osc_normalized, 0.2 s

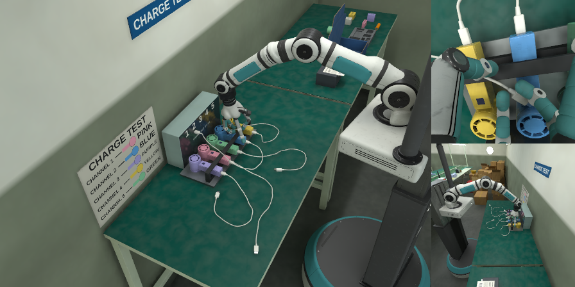R 665 168 78, -17 -12 -98, 80 56 -20, 32, tips 0 -23 142, 109 -36 132, 14 19 143, -15 20 143, -110 -36 132. Base. Camera -249 1256 1218, 53 -54 -65, -75 -65 -7

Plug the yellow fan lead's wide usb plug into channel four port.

[0.006, -0.007, 0.001, -0.003, 0.010, 0.021, 0.35, 0.000, 0.000, 0.000, 0.000, 0.000, 0.000, 0.000, 0.000, 0.000, 0.000, 0.000, 0.000, 0.000, 0.000, 0.000, 0.000, 0.000, 0.000]
